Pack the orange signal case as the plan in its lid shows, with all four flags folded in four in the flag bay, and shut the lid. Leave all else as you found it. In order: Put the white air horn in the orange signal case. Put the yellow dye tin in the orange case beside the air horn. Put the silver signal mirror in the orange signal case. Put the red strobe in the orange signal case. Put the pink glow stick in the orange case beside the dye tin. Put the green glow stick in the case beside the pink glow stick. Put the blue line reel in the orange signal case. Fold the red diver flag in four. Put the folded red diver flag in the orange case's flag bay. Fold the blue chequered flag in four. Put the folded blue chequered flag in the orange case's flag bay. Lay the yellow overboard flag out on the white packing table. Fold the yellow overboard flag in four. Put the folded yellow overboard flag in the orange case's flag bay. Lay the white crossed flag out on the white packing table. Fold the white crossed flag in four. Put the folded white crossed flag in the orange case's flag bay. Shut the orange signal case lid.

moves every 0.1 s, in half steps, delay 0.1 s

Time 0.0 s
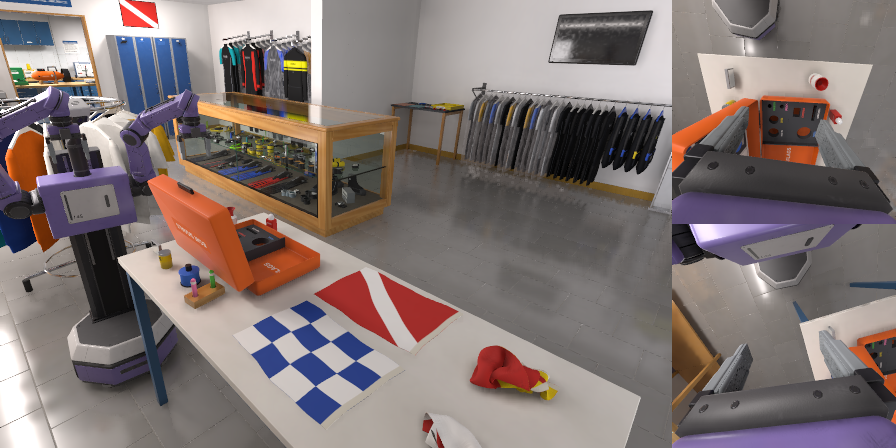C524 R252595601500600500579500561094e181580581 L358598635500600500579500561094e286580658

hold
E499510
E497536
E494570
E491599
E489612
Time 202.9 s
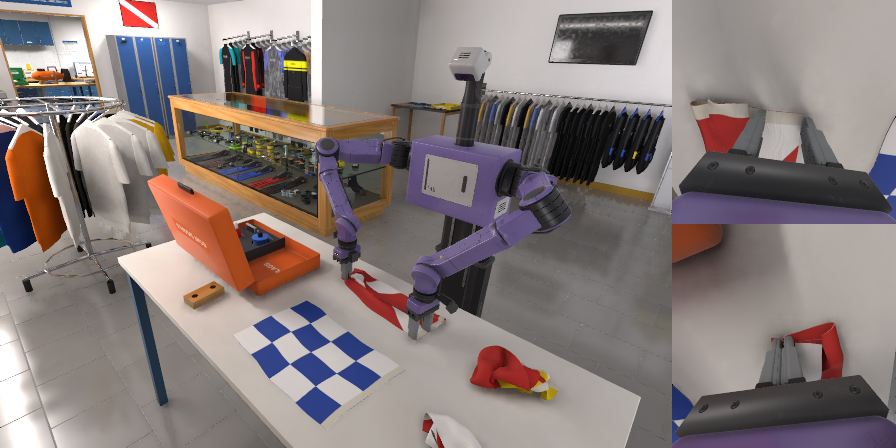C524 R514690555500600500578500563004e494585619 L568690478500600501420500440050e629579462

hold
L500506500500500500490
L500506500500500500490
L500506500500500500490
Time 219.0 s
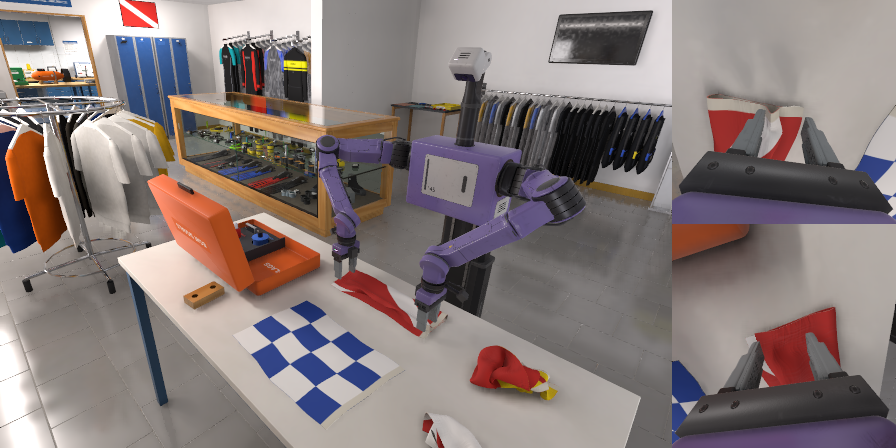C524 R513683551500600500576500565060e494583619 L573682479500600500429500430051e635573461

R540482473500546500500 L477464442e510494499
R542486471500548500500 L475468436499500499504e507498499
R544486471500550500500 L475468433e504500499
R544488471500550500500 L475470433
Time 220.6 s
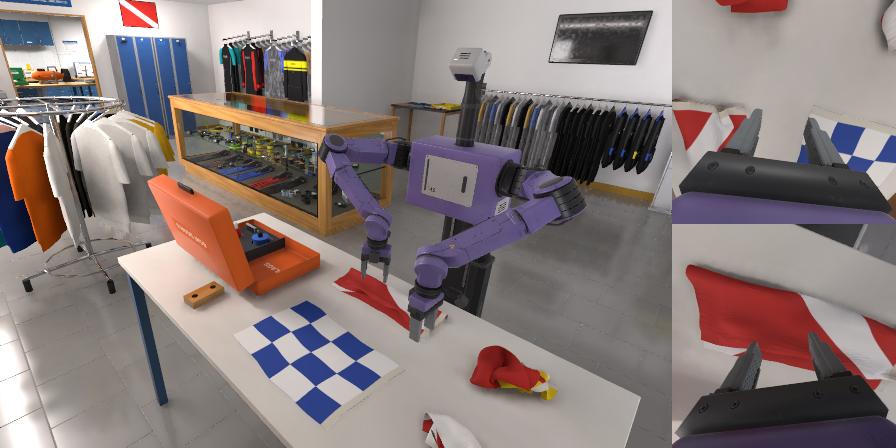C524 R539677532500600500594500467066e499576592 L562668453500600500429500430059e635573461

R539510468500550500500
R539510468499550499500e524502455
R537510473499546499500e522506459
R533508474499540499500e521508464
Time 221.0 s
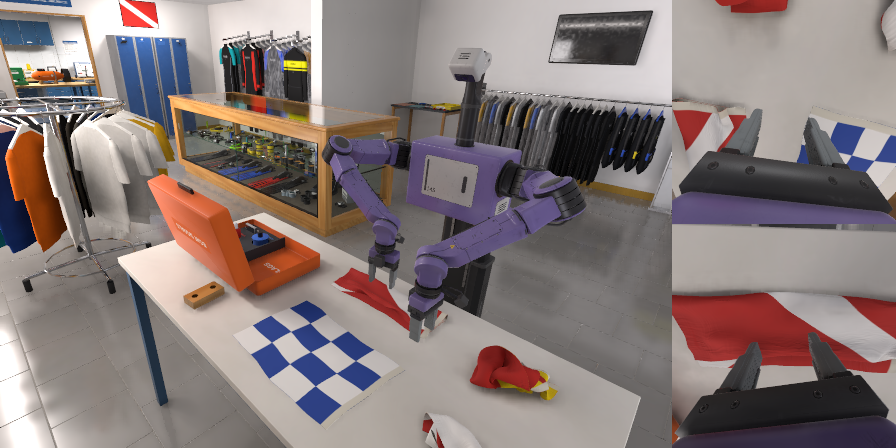C524 R545678527500600500582500443066e503576583 L562668453500600500429500430059e635573461

R526506481500532500500
R519504485500522500500
hold
R504502496500506500500
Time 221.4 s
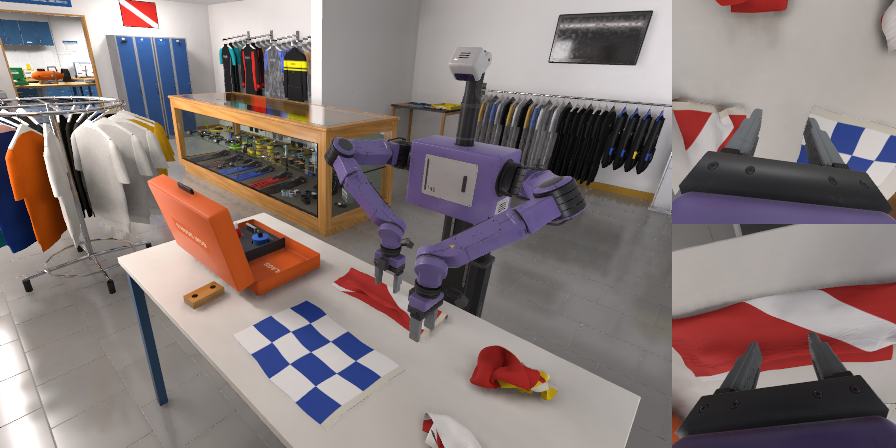C524 R549679524500600500572500430066e506576578 L562668453500600500429500430059e635572461

hold
hold
hold
R500504500
R501510501
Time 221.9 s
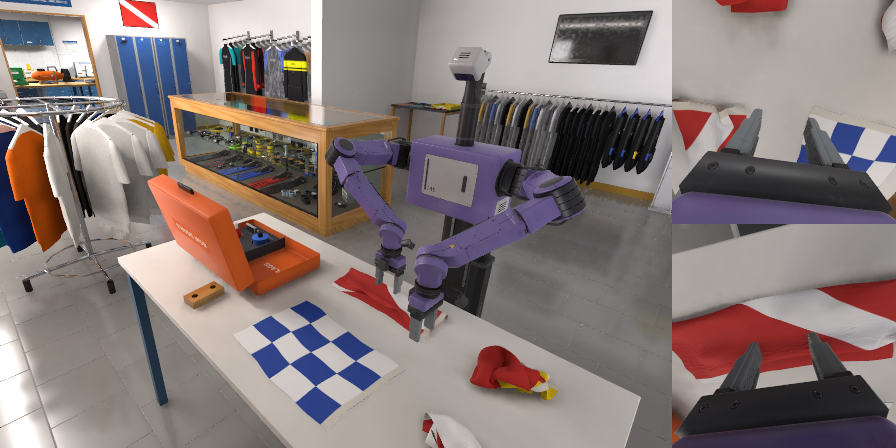C524 R549680524500600500570500429066e506576578 L562668453500600500429500430059e635572461

R501520501
R501528501
R501534499
R503538500e504528490
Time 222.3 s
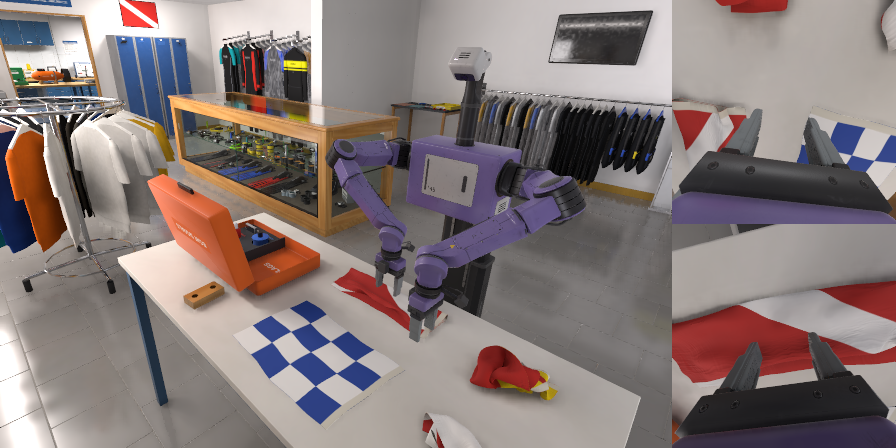C524 R549683524500600500570500429066e507578577 L562668453500600500429500430059e635572461

R503536500e503528492
R501532501e502526496 Le504504499
R500526500
R499522501
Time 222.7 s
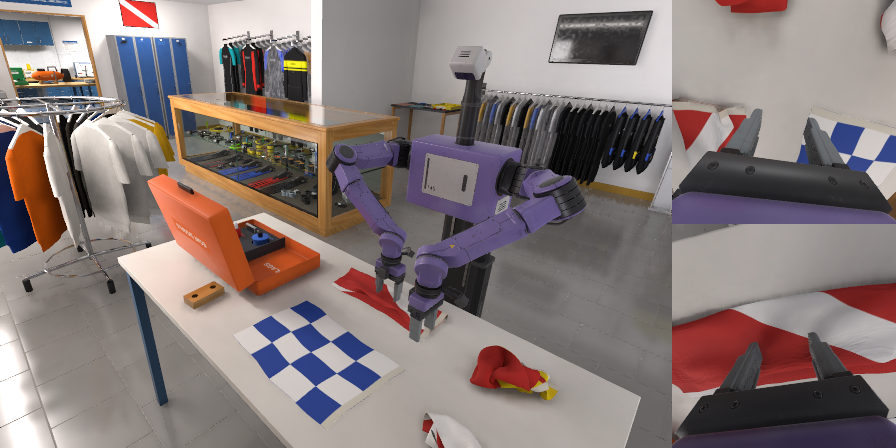C524 R550688524500600500571500429066e507582575 L562668453500600500429500430059e635572461

R500514500
hold
R500504500
L500500500
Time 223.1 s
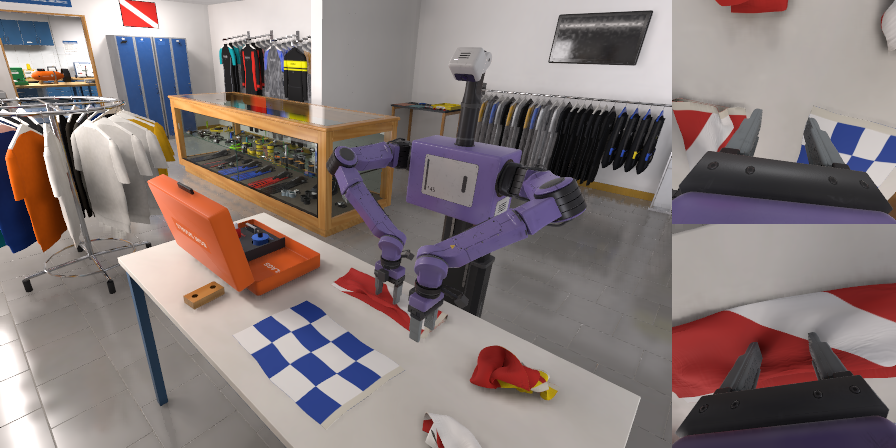C524 R550690524500600500570500429066e507583575 L563668453500600500429500430059e636573461

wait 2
R500504500500500500490
R500504500500500500490
R500504500500500500490
hold
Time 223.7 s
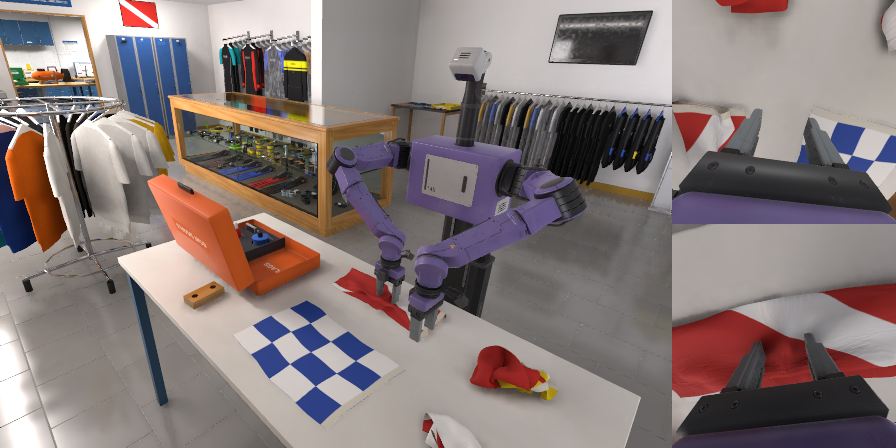C524 R550690524500600500570500429056e507583575 L563668453500600500429500430059e636573461

hold
hold
R501504501500500500490
R501504501500500500490
R501504501500500500497
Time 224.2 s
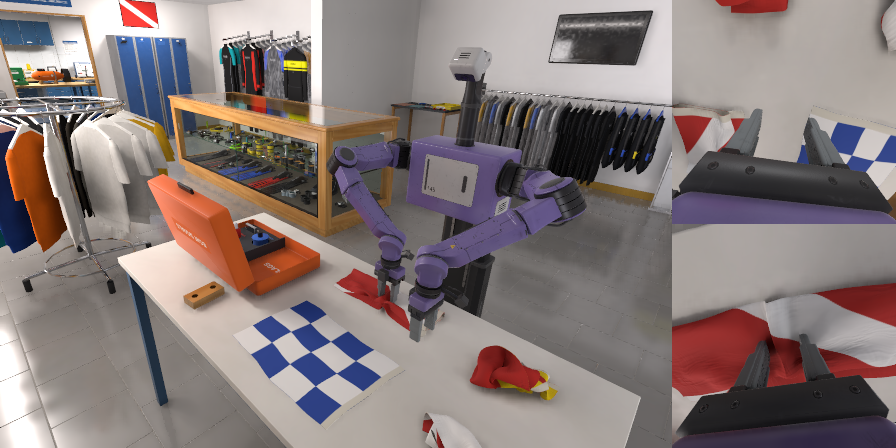C524 R550690524500600500570500429043e508583575 L563668453500600500429500430059e636573461

hold
hold
hold
R500504500500500500490
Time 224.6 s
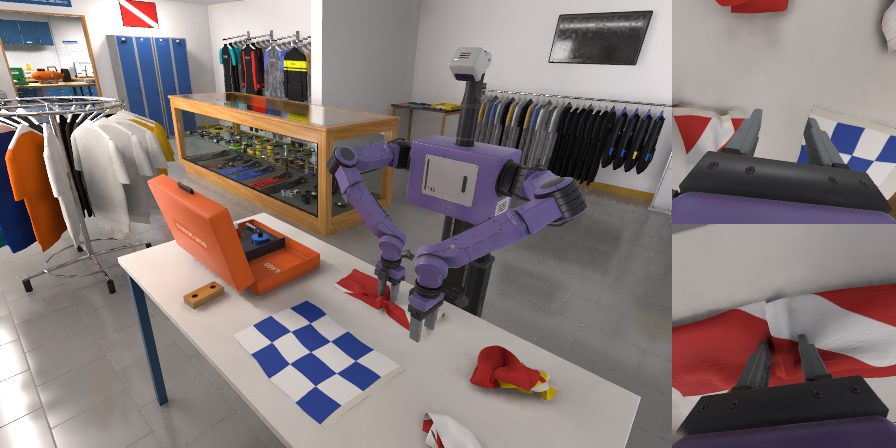C524 R550690524500600500570500429040e508583575 L563668453500600500429500430059e636573461

R500504500500500500490
R499504501500500500496
hold
hold
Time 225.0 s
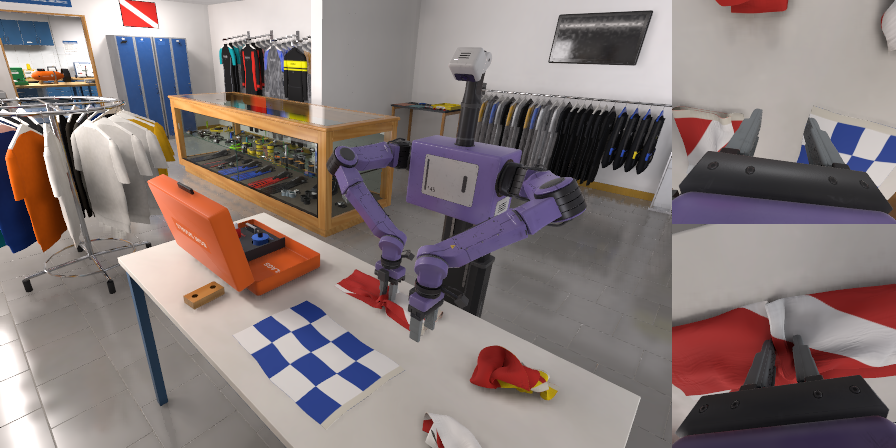C524 R550690524500600500570500429027e508583575 L563668453500600500429500430059e636573461

hold
R500504500500500500490
R500504500500500500490
R500504500500500500495
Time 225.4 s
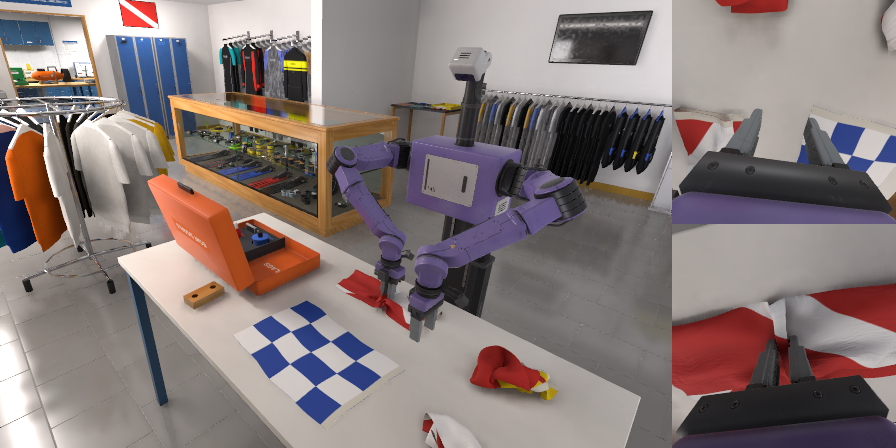C524 R550690524500600500570500429018e508583575 L563668453500600500429500430059e636573461

hold
hold
hold
R500504500500500500493
R500502500500500500493
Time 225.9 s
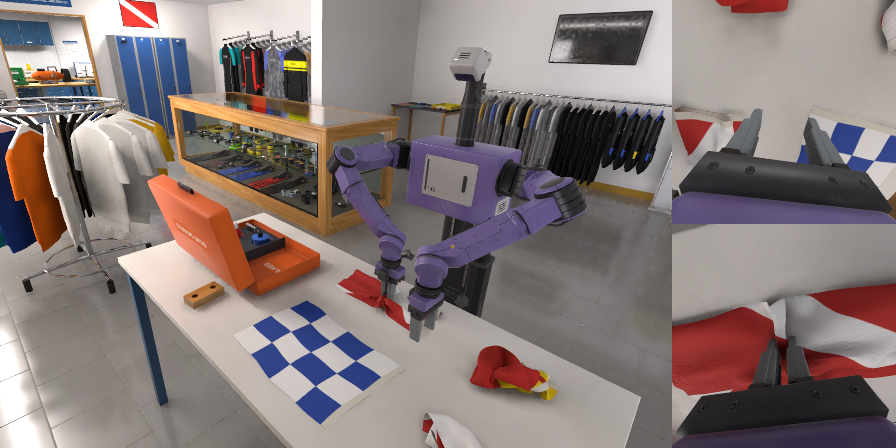C524 R550690524500600500570500429012e508583575 L563668453500600500429500430059e636573461

R500500500500500500494
R500498500500500500494
R500498500500500500494
hold
R500498500
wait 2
R500496500
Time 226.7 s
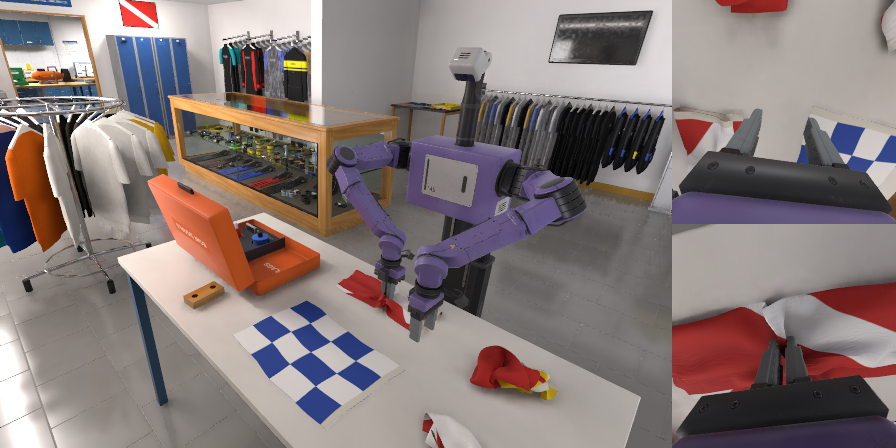C524 R550690524499600500570500429011e508583575 L563668453500600500429500430059e636573461

R500492500
R500482500
R500474500
R500460500
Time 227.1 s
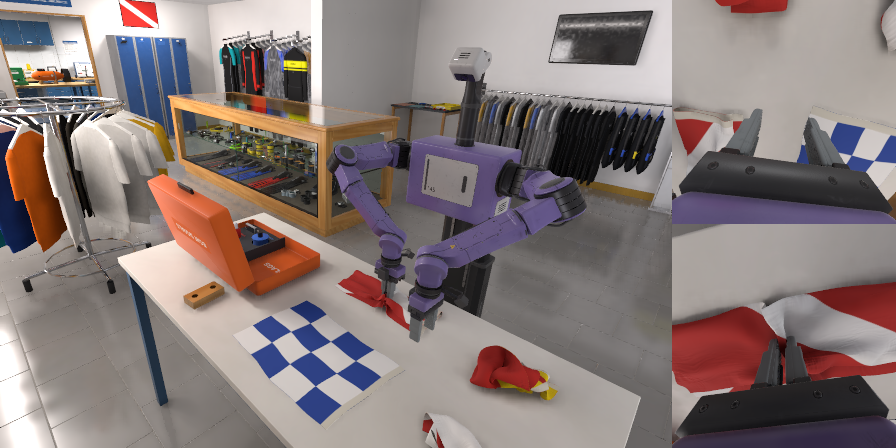C524 R550688524499600500570500429011e507582575 L562668453500600500429500430059e636573461

R501448501e491468517
R501434501e491462520
R500424500501500499500e491456522
R500414500e494450522
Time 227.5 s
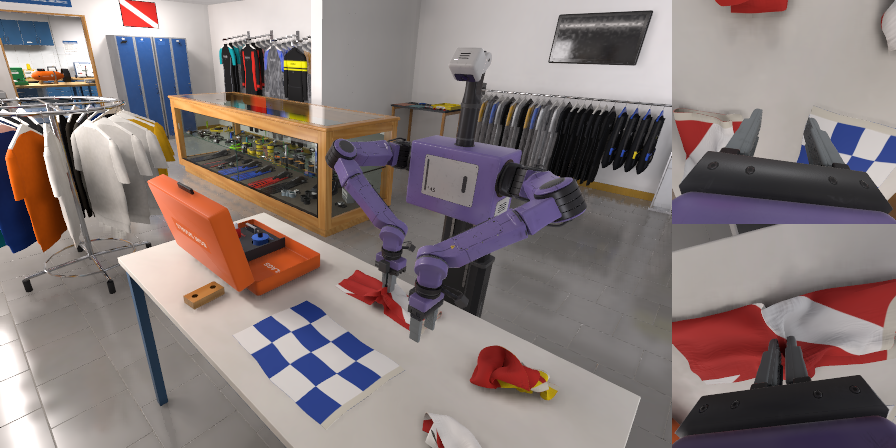C524 R550680524500600500570500429011e507578577 L563668453500600500429500430059e636573461

R500408500e495442527
R500404500e497444528
R501404501e499444528
R501404501e501448527
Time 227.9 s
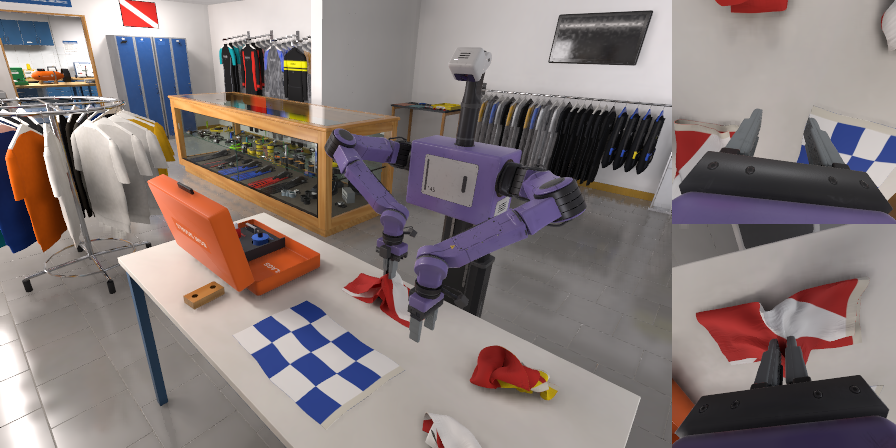C524 R550666524500600500570500429011e506569581 L563668453500600500429500430059e636573461

R501404501e502448528
R497404500500498500500e502450531
R492406500500494500500e502452534
R483408500500488500500e499462537
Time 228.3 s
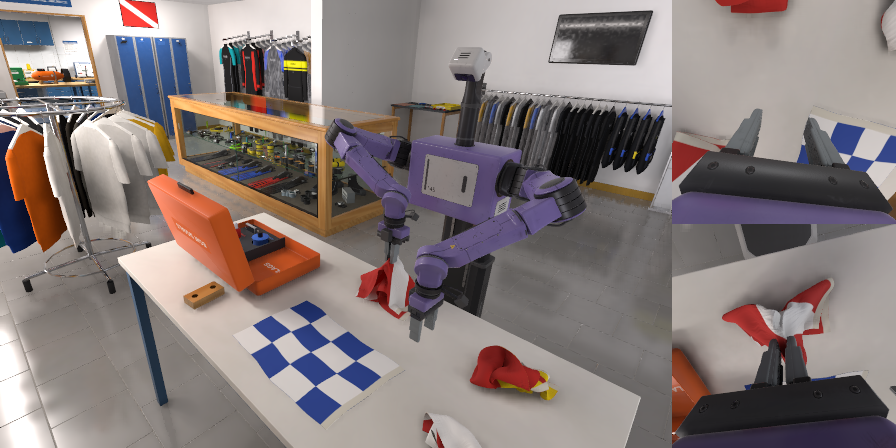C524 R549651524500600500571500429011e506561586 L563668453500600500429500430059e636573461

R475410499500484500500e496468540
R466414499500478500500e492478541
R458418499500472500500e491482542
R455426499501470501500e491486539
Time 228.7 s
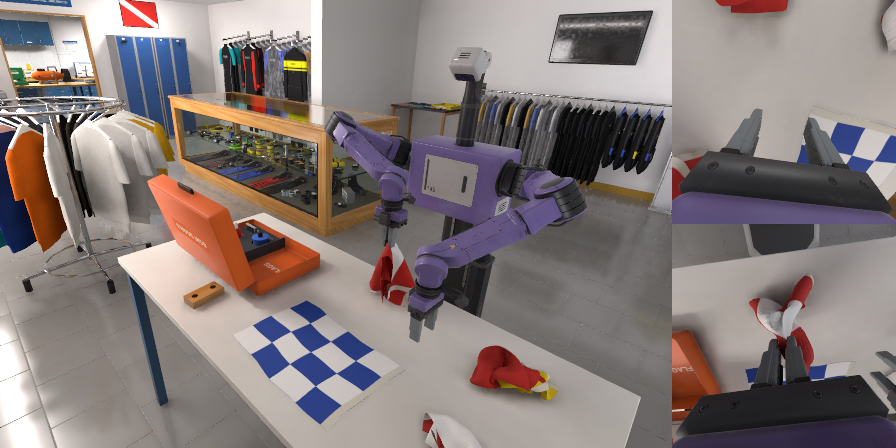C524 R546637524500600500577500436011e505556592 L563668453500600500429500430059e636573461

R458434499501472501500e492490532
R466448499501478501500
R477462500500484500500
R486478500
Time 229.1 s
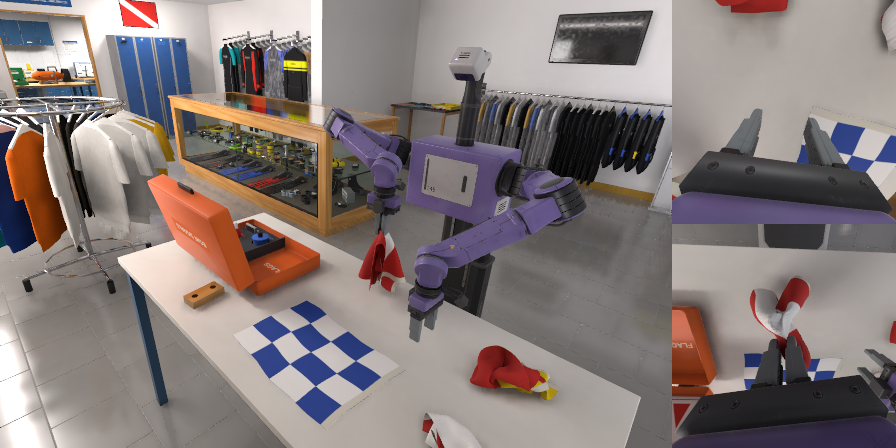C524 R539627524500600500585500447011e504554597 L562668453500600500429500430059e636573461

hold
hold
hold
hold
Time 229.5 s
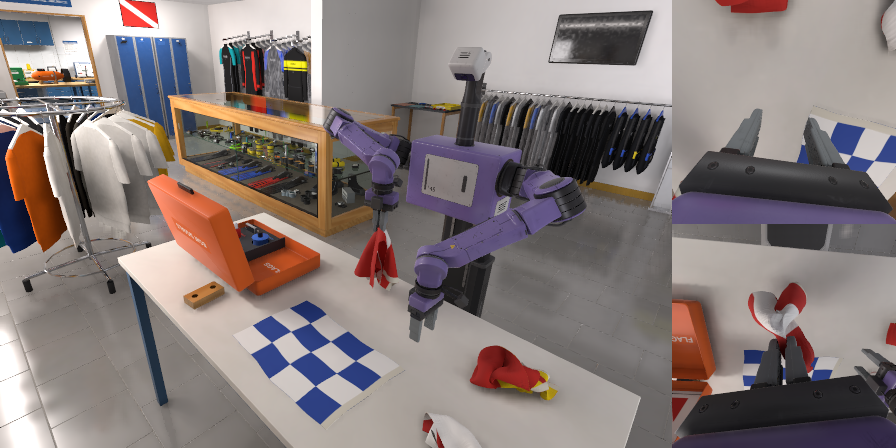C524 R538625524500600500586500450011e504553599 L562668453500600500429500430059e636573461

hold
hold
hold
hold
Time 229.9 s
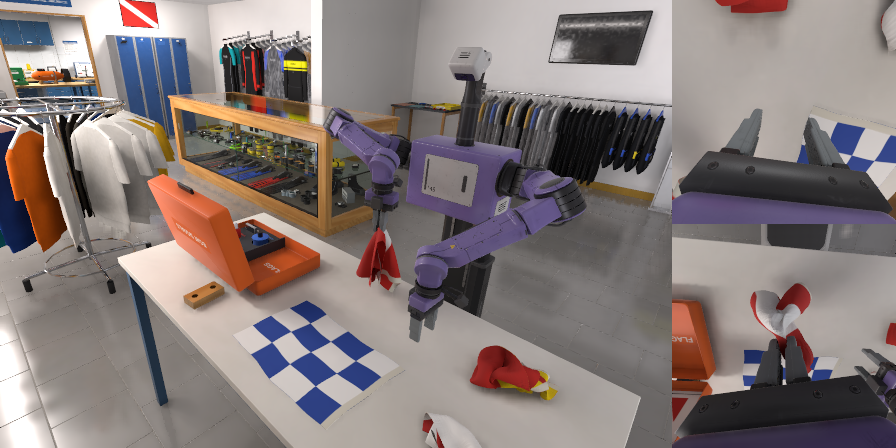C524 R538625524500600500586500450011e504553599 L562668453500600500429500430059e636573461

hold
hold
hold
hold
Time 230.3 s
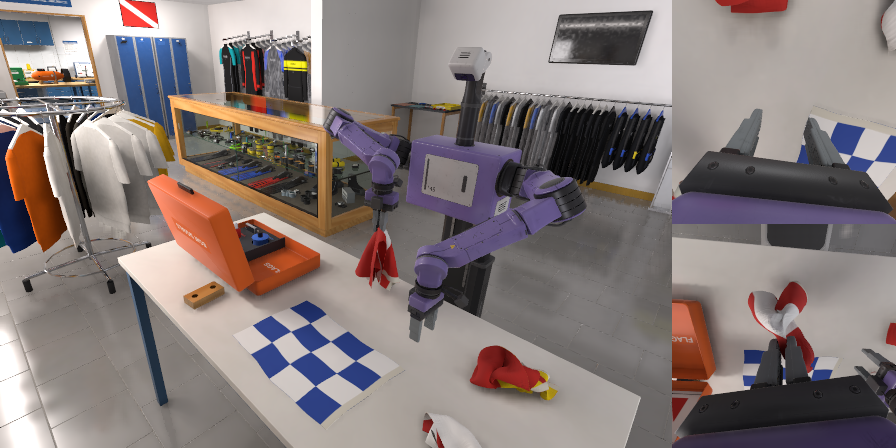C524 R538625524500600500586500450011e504553599 L562668453500600500429500430059e636573461

hold
hold
hold
hold
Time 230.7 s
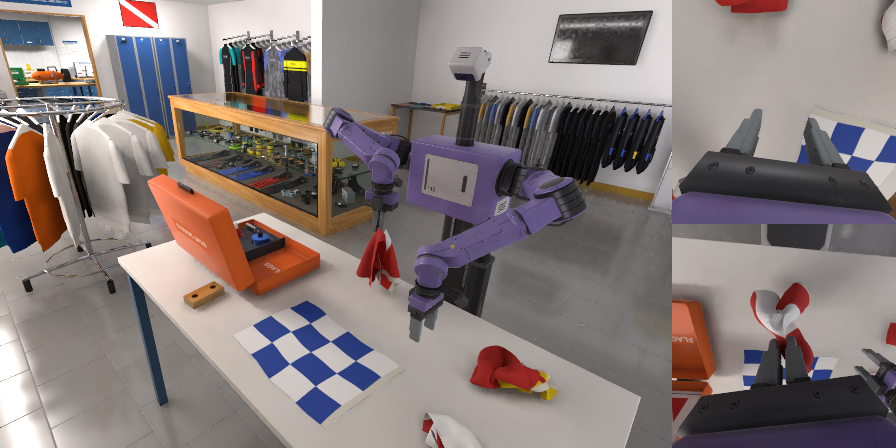C524 R538625524500600500586500450011e504553599 L562668453500600500429500430059e636573461

hold
hold
hold
hold
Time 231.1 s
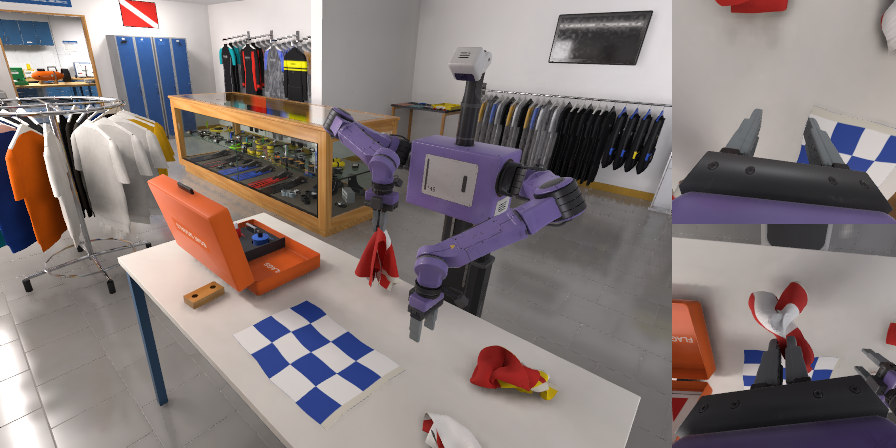C524 R538625524500600500586500450011e504553599 L562668453500600500429500430059e636573461

hold
hold
L499498501503500503500
L499496501507500507500
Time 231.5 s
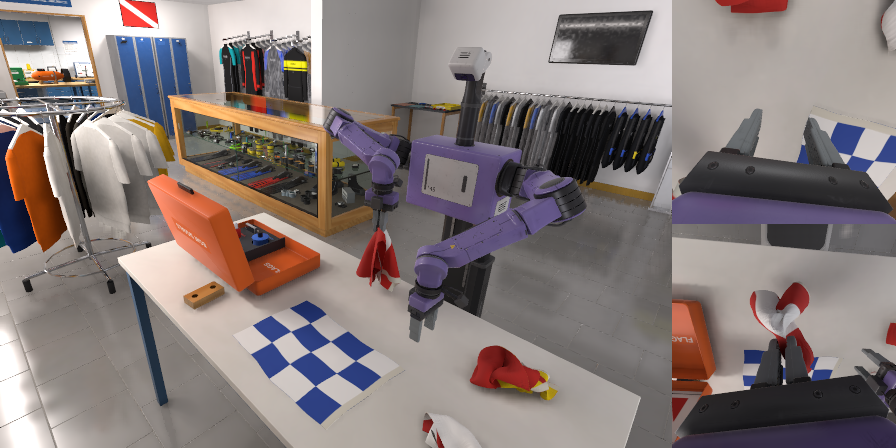C524 R538625524500600500586500450011e504553599 L562668453500600500429500430059e636573461

L497492503512500513500
L496490504518500519500
L494486506525500526500
L494484508529500530500
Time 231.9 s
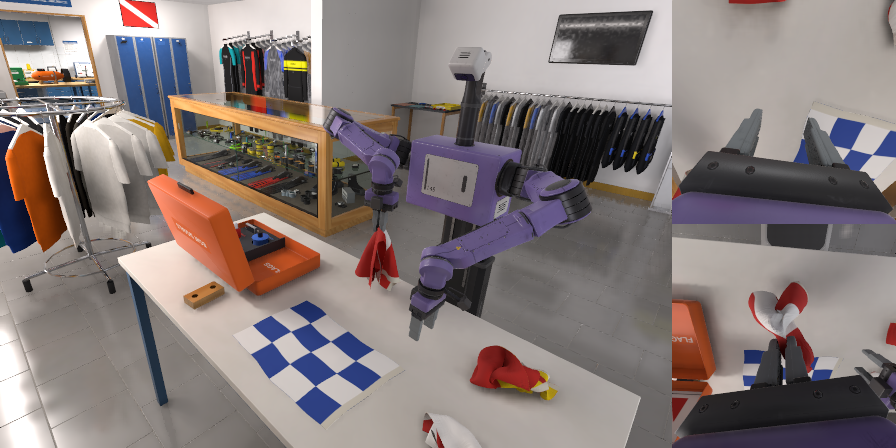C524 R538625524500600500586500450011e504553599 L562667453494600507429500430059e639574460

L493482510533500535500
L491480508533500535500
L491480508535500536500
L491478508535500536500
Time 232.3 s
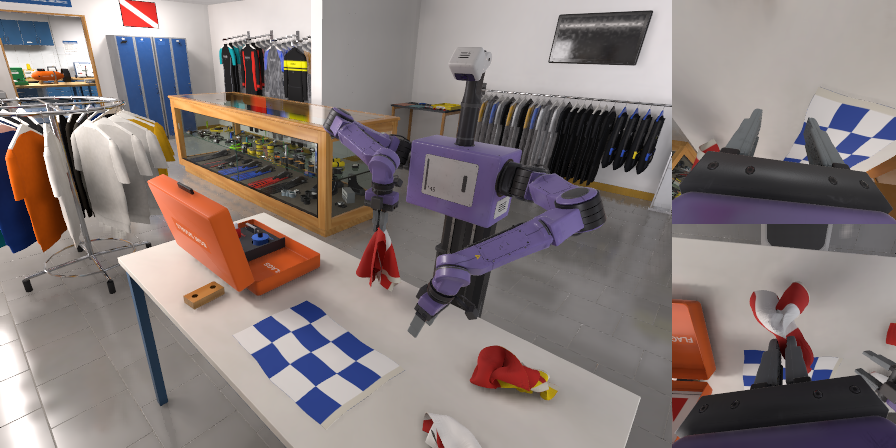C524 R538625524500600500586500450011e504553599 L561664455477594524429500430059e647578458

L493476507535500536500
L493476507533498535500
L493476504532498533500
L494480506528500529500
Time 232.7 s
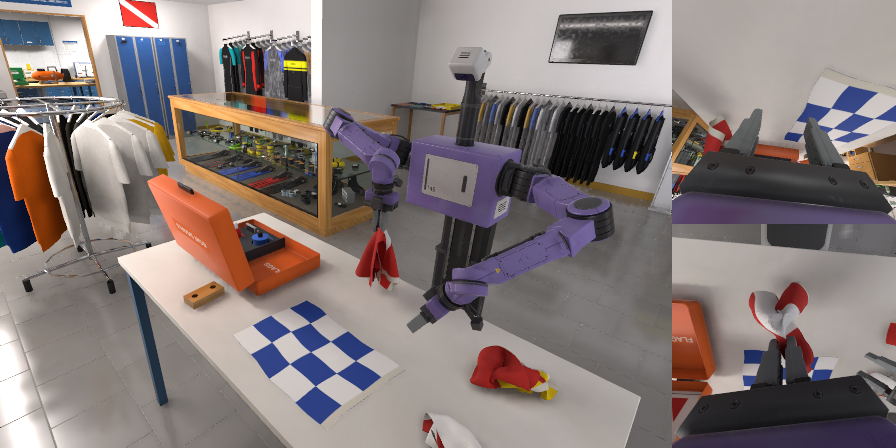C524 R538625524500600500586500450011e504553599 L559661456460583540429500430059e655584458

L494484503522500523500
L497488503515500516500
L499492501510500510500
hold
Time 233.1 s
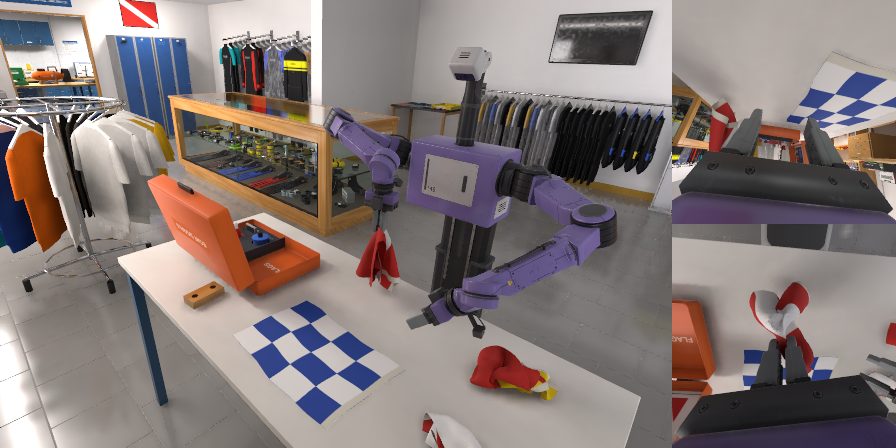C524 R538625524500600500586500450011e504553599 L559658456451572549429500429059e658588458

hold
hold
hold
R500498500500496500500 L498498504501500501500
R500496500500492500500 L500498508
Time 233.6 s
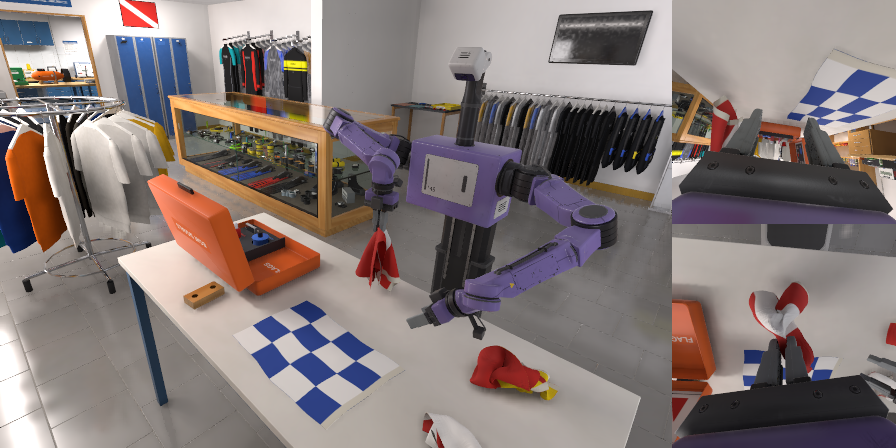C524 R538625524500600500586500450011e504553599 L559658456450571550429500430059e659589458

R497492500500484500500 L498496516504500504500
R496488498500478500500 L498492521507500507497
R492484497500470500500 L495490527510500510500
R490482496500464500500 L495488532511500512500
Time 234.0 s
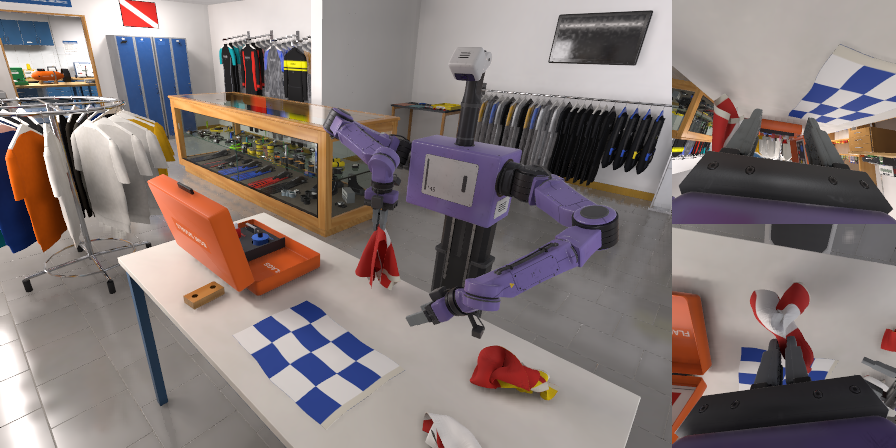C524 R538624523500600500590500457011e504554599 L559657459448568552429500430056e660589458

R489482497500460500500e494512503 L494488537512500513500
R489482497500458500500e493516501 L495486538512500513500
R490480498500458500500e493516501 L493486539514500514500
R489480497500458500500 L495486538514500514496
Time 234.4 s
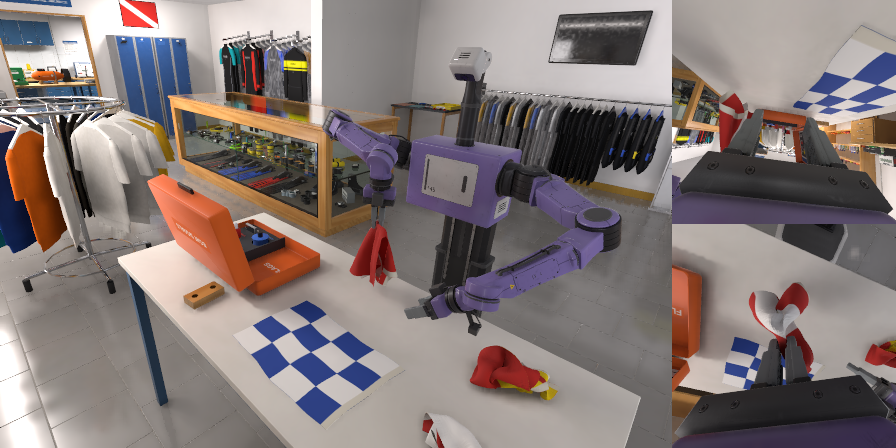C524 R536621523500600500597500477011e503555600 L558656464444561556429500430056e662590458

R489480497500458500500 L495486538514500514500
R490480496500458500500 L495486538512500513500
R490480496500458500500 L495486538514500512500
R490478496500458500500 L495486538514500512500
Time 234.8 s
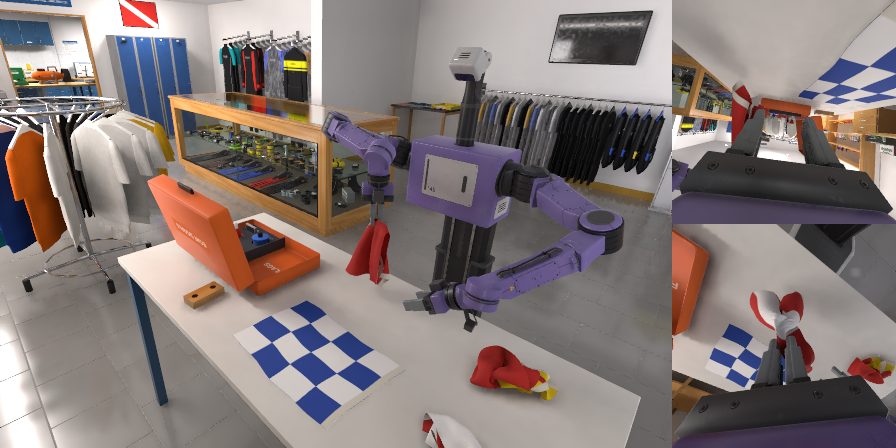C524 R534618522500600500600500499011e502557600 L557653470440553560429499430052e664592459

R489480497500458500500e494512500 L495488535514500512500
R490480498499458501500 L495488530511500512497e510520504
R490480498499458501500 L495492524508500509500
R489480497500458503500 L498494518506500506500
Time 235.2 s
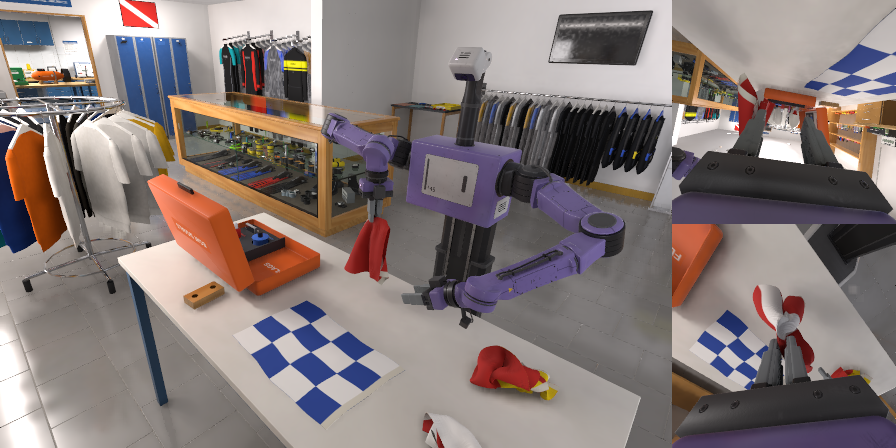C524 R533615522500600500598500522011e501558600 L556652475437545563429500429049e666594459

R489480497501458501500
R490480496501456501500
R490480496500456500500 L500500503501500501500
R490480496500458500500e496514498 L500500500
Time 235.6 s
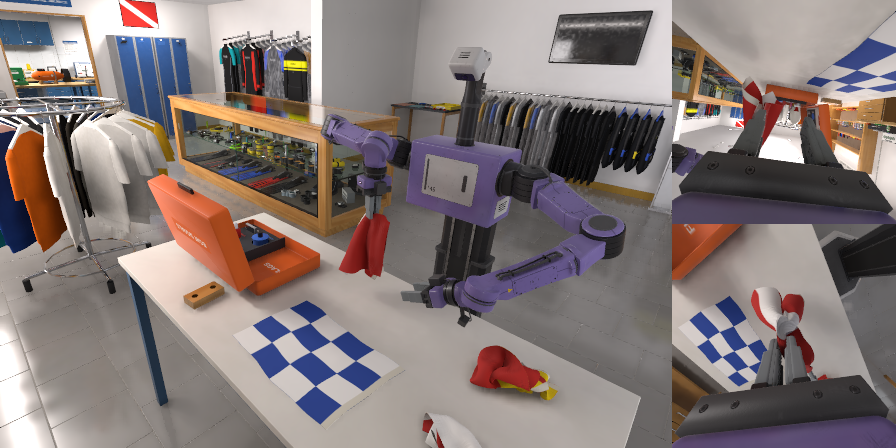C524 R531612521500600500590500544011e501559600 L556651477436543564429500429049e667596459

R489480497500458500500
R489480497500458500500
R490480498500458500500
R490480498500458500500
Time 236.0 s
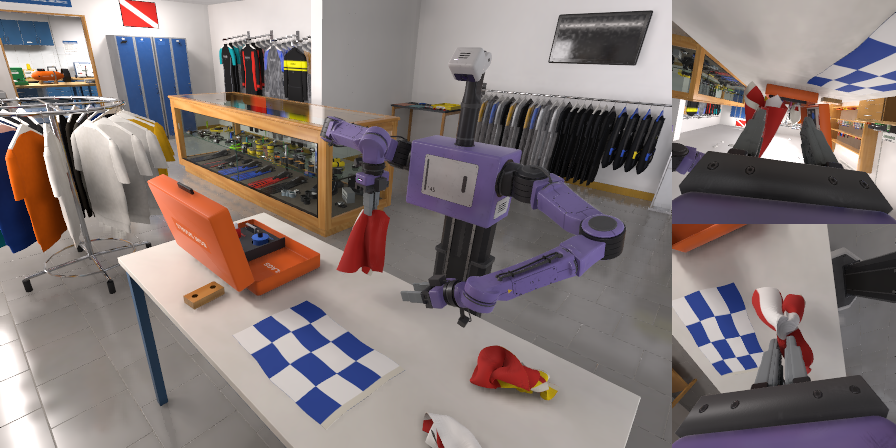C524 R529609521500600500578500563011e501561599 L556651477436542564429500429049e667596459

R492482497500462500500
R492482497500466500500
R493488498500474500500
R496490498500480500500
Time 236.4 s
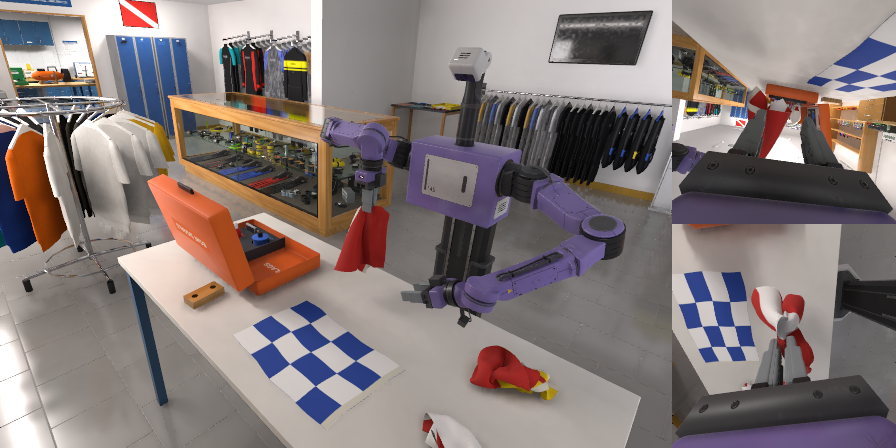C524 R528606520500600500563500577010e501561599 L556651477436542564429500429049e667596459

hold
R499496499
hold
hold
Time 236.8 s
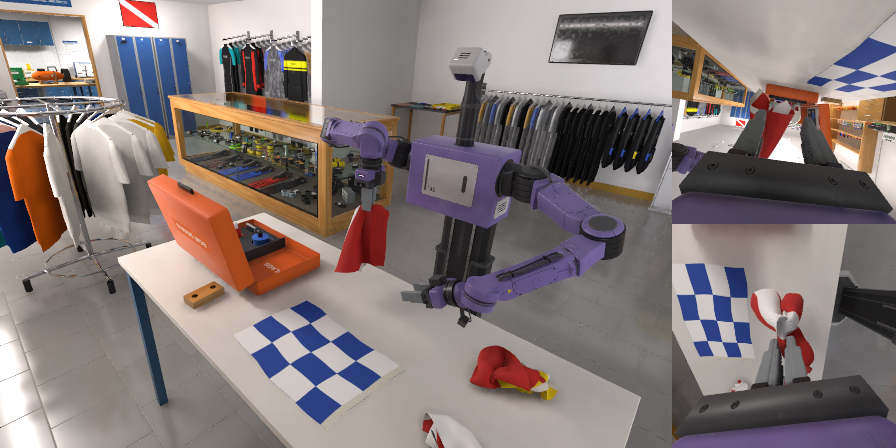C524 R528605520500600500558500582010e501561599 L556651477436542564429500429049e667596459

hold
hold
hold
hold
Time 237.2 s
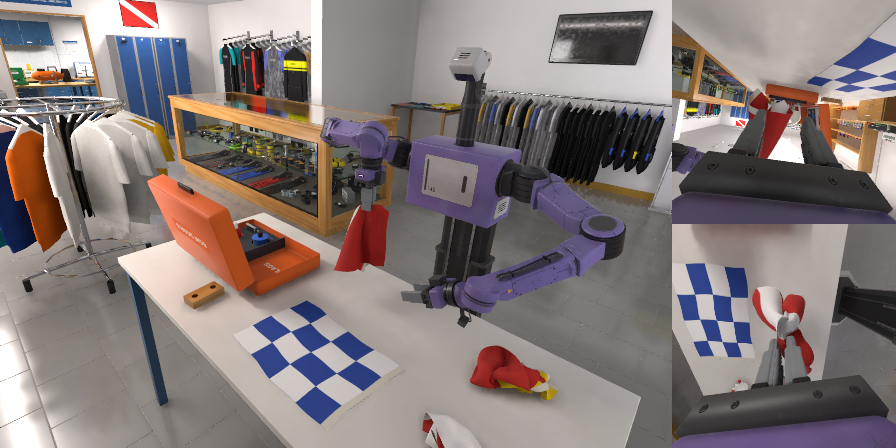C524 R528605520500600500558500582010e501561599 L556651477436542564429500429049e667596459

hold
hold
hold
hold
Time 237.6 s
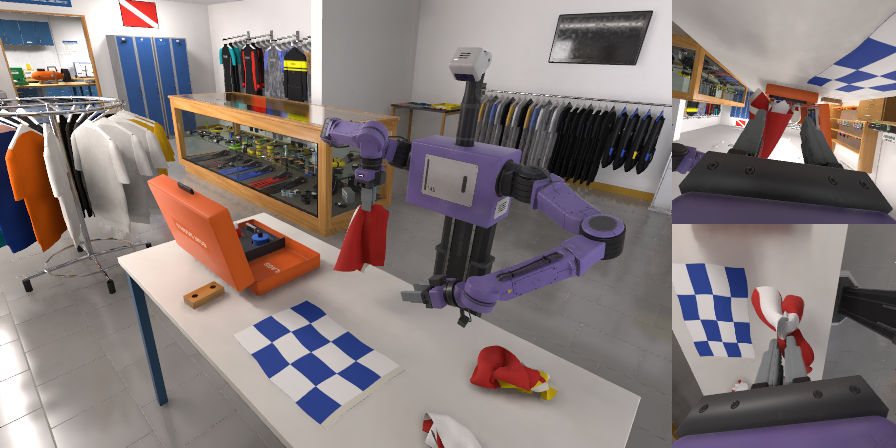C524 R528605520500600500558500582010e501561599 L556651477436542564429500430049e667596459

hold
hold
hold
L498498507500498500500
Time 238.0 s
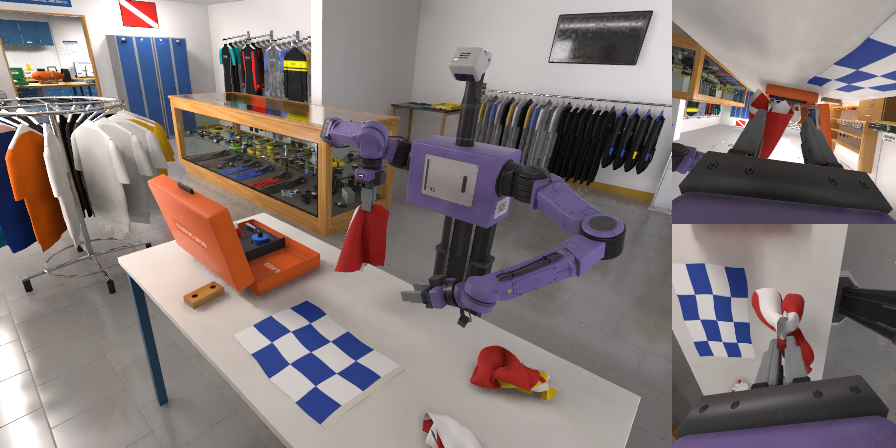C524 R528605520500600500558500582010e501561599 L556651477436542564429500430049e667596459

L497496514500496500497
L495492527501490501500
L494488537501486504500
L492486549501480504500
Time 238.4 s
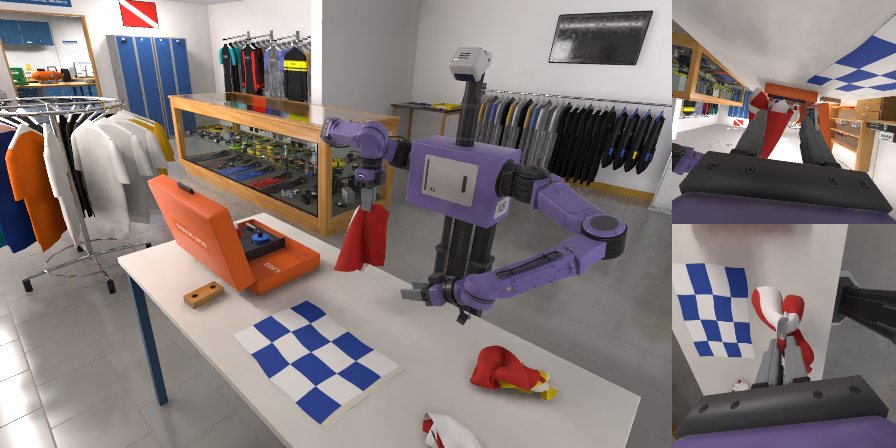C524 R527605520500600500558500582010e501561599 L556650479434542563431500427046e668596460

L489484558501476504496
L487482565501474504500
L487480568504474504500
L489480566504474504500
